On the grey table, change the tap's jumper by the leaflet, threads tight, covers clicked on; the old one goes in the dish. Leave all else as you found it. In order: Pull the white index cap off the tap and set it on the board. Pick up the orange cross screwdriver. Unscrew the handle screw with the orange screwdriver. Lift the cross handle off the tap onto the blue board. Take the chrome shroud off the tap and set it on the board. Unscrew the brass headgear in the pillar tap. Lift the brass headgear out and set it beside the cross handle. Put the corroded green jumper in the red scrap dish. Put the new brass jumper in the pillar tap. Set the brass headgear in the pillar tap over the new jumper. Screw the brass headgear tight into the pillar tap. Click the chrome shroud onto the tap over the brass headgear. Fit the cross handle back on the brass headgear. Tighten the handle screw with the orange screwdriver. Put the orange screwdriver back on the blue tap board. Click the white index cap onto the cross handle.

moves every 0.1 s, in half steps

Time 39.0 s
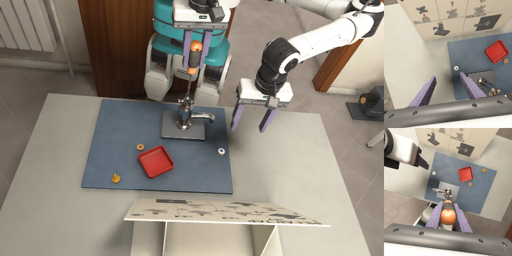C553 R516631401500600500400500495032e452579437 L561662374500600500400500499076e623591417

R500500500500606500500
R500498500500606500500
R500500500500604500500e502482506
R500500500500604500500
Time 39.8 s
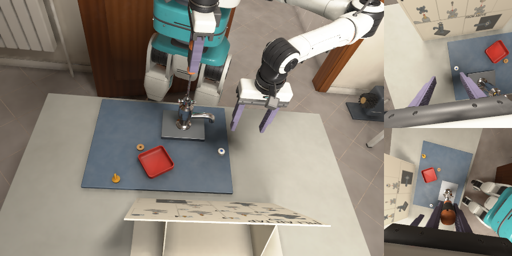C553 R516631401500600500500500600032e453572440 L561662374500600500400500499076e623591416

R500498500500604500500e503482508
R500500500502606499500
R500500500500598500500e502480511
R500500500500560500500
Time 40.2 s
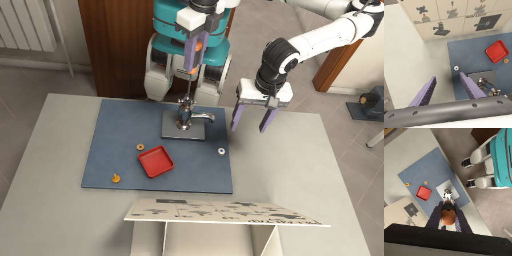C553 R516631401500600500570500571032e453569441 L561662374500600500400500499076e623591416

R500498500500520500500
hold
hold
R500510500
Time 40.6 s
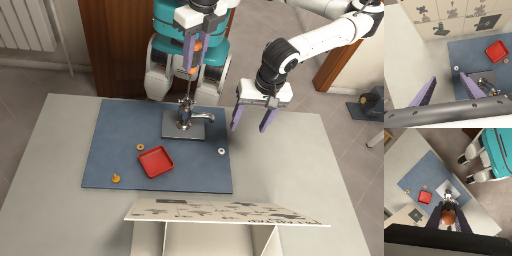C553 R516631401500600500577500564032e453568442 L561662374500600500400500499076e623591416

R500518500500494500500
R498514501500456500500
R498506501500416500500
R498506501500398500500e496518493
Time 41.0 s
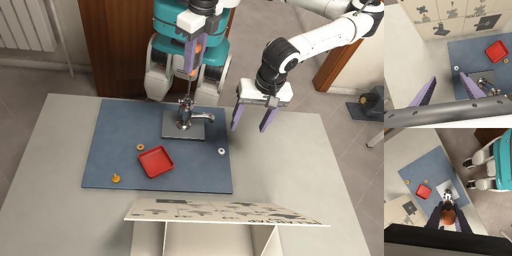C553 R516633401500600500552500585032e452571440 L561662374500600500400500499076e623591417

R500506500501396502500
R500506500499396503500
R500506500500394500500e497516492
R497506499500394500500
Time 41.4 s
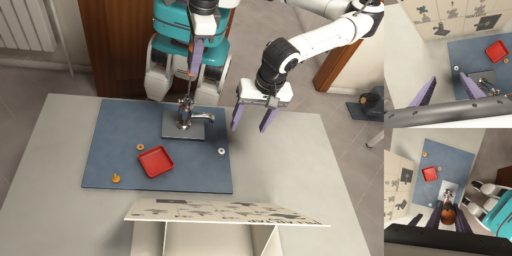C553 R516633401500600500476500597032e452574439 L561662374500600500400500499076e623591417

R500506500500394500500
R500506500500394500500e500516496
R500506500500394500500
R500506500500394500500
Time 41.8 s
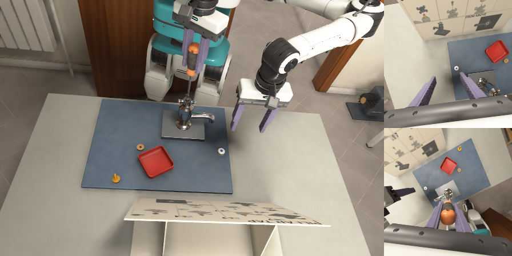C553 R516633401500600500413500550032e452578438 L561662374500600500400500499076e623591417

R500506500500394500500e500512496
R500506500500396500500
R500506500500396500500
R500506500500394500500e504510495
